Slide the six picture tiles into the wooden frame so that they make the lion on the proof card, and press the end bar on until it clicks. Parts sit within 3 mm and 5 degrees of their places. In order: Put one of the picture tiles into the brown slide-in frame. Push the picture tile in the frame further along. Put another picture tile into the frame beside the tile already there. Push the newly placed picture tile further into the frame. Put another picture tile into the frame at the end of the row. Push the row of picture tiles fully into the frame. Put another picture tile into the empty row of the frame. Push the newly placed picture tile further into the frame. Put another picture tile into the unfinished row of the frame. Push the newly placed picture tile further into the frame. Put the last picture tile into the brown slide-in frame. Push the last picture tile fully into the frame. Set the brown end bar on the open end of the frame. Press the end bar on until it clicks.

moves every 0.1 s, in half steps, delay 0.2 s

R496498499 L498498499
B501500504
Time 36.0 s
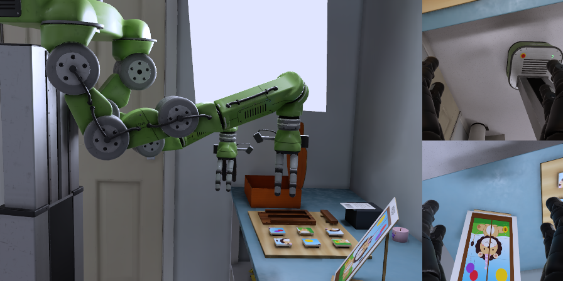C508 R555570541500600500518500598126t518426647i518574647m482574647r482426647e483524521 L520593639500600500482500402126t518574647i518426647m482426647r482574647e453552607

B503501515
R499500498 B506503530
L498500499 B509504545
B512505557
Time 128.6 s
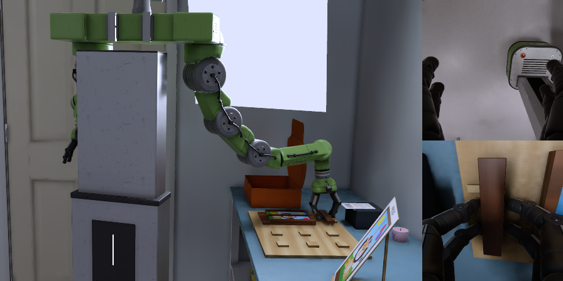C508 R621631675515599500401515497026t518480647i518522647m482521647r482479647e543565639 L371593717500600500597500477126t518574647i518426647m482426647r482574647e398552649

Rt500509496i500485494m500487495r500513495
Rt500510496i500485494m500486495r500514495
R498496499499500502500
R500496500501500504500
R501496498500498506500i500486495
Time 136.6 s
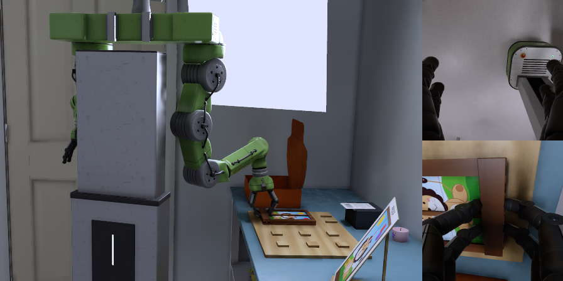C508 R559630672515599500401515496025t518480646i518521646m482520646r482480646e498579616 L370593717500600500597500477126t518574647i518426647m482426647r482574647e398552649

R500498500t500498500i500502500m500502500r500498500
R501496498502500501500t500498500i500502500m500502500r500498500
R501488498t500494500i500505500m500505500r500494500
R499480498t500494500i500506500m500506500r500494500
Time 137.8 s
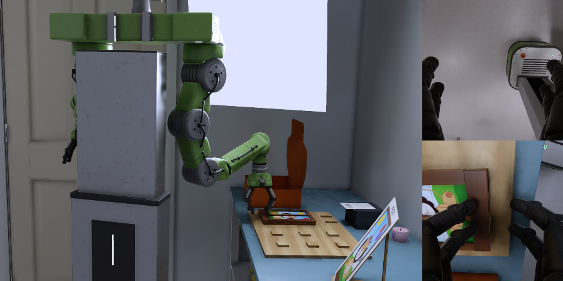C508 R553625668502600500400502496042t518471646i518529647m482529646r482471647e498578616 L370593717500600500597500477126t518574647i518426647m482426647r482574647e398552649

hold
hold
R501498504
R499500512
R499502518
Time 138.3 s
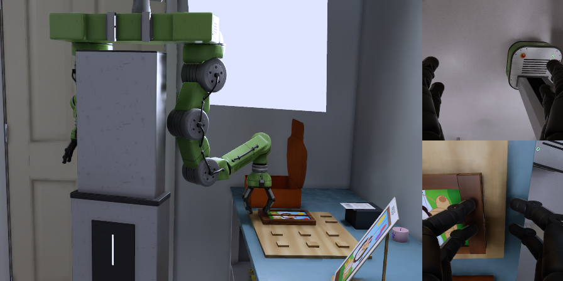C508 R553625667500600500400500496042t518471646i518529647m482529646r482471647e498578616 L370593717500600500597500477126t518574647i518426647m482426647r482574647e398552649

R498506520
R498510514
R498514506
R500518500
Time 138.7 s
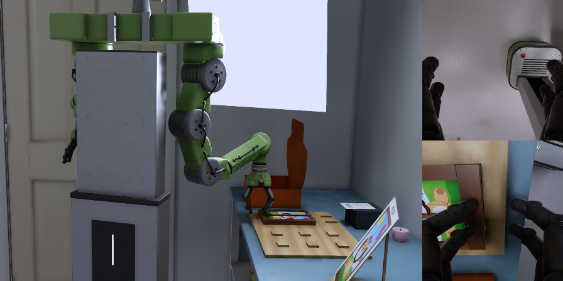C508 R552626671500600499400500496042t518471646i518529647m482529646r482471647e499578618 L370593717500600500597500477126t518574647i518426647m482426647r482574647e398552649

R501518498
R497522497
R497528497t500498501
R497532497r500497502
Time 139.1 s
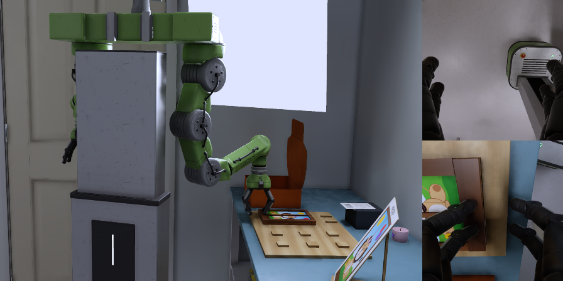C508 R553628672502600500400502496040t518473646i518529647m482529646r482473645e499578617 L370593717500600500597500477126t518574647i518426647m482426647r482574647e398552649

R497534497
Rt500497502r500496502
Rt500496502r500495503
R495534496499500510500t500495503r500494503
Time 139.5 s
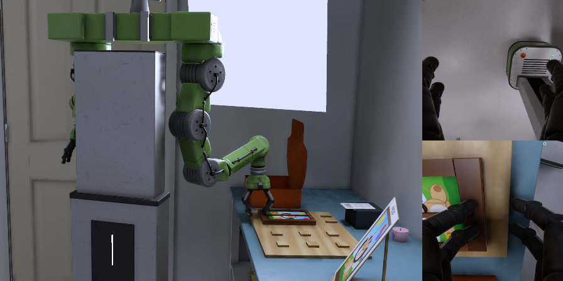C508 R553629672504600501400504497040t518473645i518529647m482529646r482474645e499579617 L370593717500600500597500477126t518574647i518426647m482426647r482574647e398552649

hold
Rt500494503r500493504
Rr500492504
R497534497t500494503
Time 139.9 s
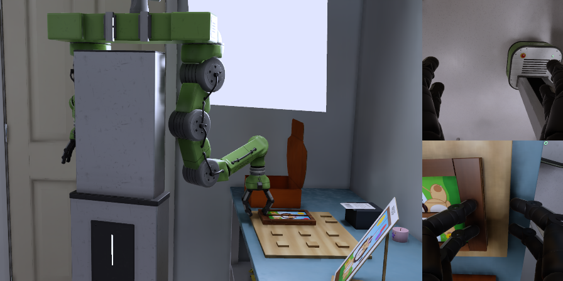C508 R553629672505600501400505497040t519473646i518529647m482529646r482474645e499579617 L370593717500600500597500477126t518574647i518426647m482426647r482574647e398552649

R497532497t500490503i500504500m500504500r500487503
R497528497t500482502i500509500m500510500r500479502
R497518497t500474501i500514500m500515500r500471501
R501496498t500468499i500516500m500516500r500465499
R507472496t500470498r500465498
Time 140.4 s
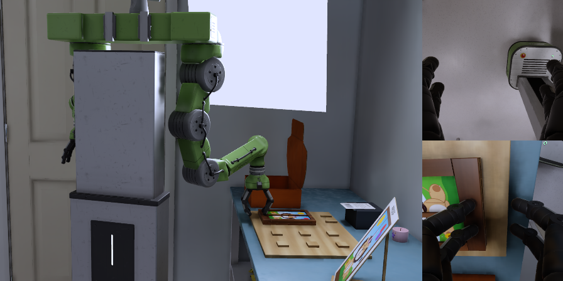C508 R552629672504600501400504497050t519469646i518534647m482535646r482470646e498579617 L370593717500600500597500477126t518574647i518426647m482426647r482574647e398552649

R506448493t500494499r500482498
R500436485t500509501m500502500r500506500
R498434470t500512501r500515501
R499442454t500508500
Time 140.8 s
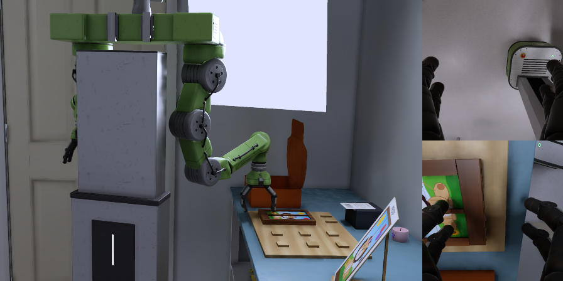C508 R553622671500600500400500497091t519441646i518548647m482548646r482436645e499577618 L371593718500600500597500477126t518574647i518426647m482426647r482574647e398552649

R499460446t500504500r500507501
R502480449
R503494461
R502500478r500501500
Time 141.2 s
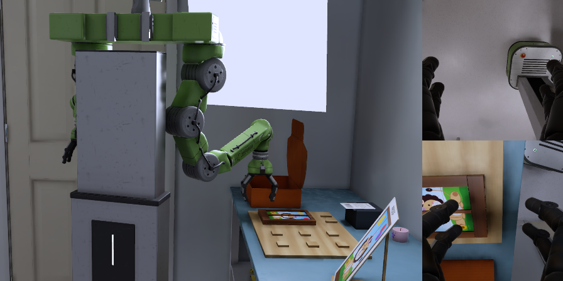C508 R552611662500600501400500497080t519452647i518548647m482548647r482451647e496573615 L370593717500600500597500477126t518574647i518426647m482426647r482574647e398552649

R499502489
R499500496
hold
hold
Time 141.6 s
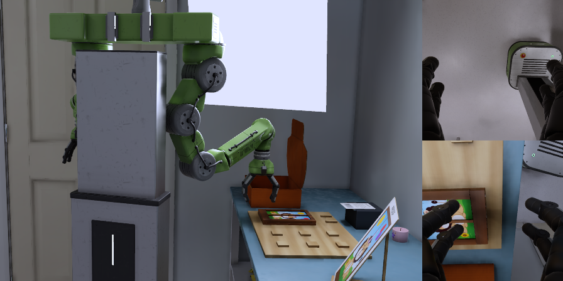C508 R553611658500600500400500497080t519452647i518548647m482548647r482452647e495572614 L370593717500600500597500477126t518574647i518426647m482426647r482574647e398552649

hold
hold
hold
hold
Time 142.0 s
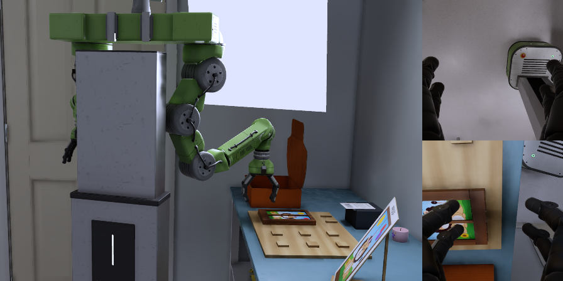C508 R553611658500600500400500497080t519452647i518548647m482548647r482452647e495572614 L370593717500600500597500477126t518574647i518426647m482426647r482574647e398552649

hold
hold
hold
hold
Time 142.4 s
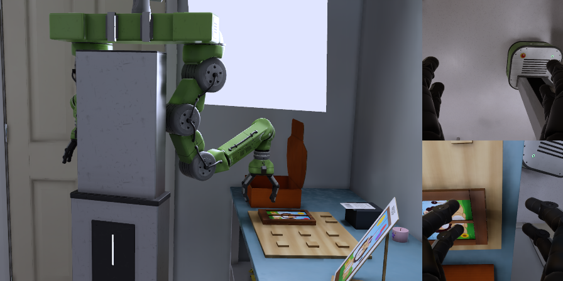C508 R553611658500600500400500497080t519452647i518548647m482548647r482452647e495572614 L370593717500600500597500477126t518574647i518426647m482426647r482574647e398552649

done
